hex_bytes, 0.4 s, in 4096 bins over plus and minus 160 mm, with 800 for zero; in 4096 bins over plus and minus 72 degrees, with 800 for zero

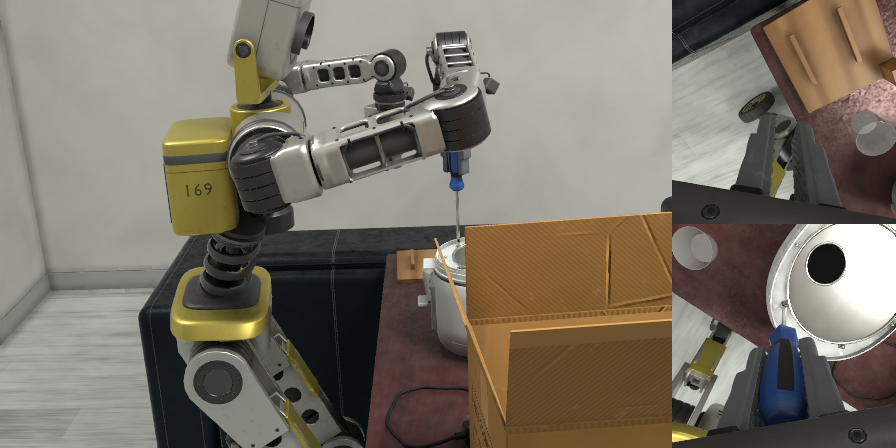R 182 493 1675, 1 100 -2, 71 -2 -71, 24. L 83 574 2013, -1 100 0, 72 0 -70, 15. Base. Camera 817, -2 33 94, 100 7 0

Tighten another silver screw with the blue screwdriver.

7D98657F785080BACEFFF800800800800800800DE3800800800
